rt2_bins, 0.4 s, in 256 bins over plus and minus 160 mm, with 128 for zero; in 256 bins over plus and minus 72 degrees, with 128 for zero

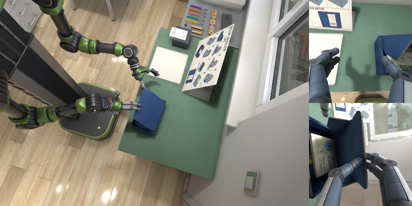R 512 -29 957, 94 29 -15, 17 -2 99, 0, tips 0 -4 144, 12 13 146, -12 9 146. L 539 172 871, 74 -4 -67, -8 -100 -3, 100, tips 0 59 146, 12 -58 146, -12 -57 146. Base. Camera 646 -285 1995, -5 28 -96, 96 29 3

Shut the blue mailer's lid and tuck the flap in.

0 122 128 116 126 101 128 255 128 128 128 128 128 128 128 128 128 193 119 138 152 161 150 52 128 128 128 128 128 128 128 128 128 128 128 128
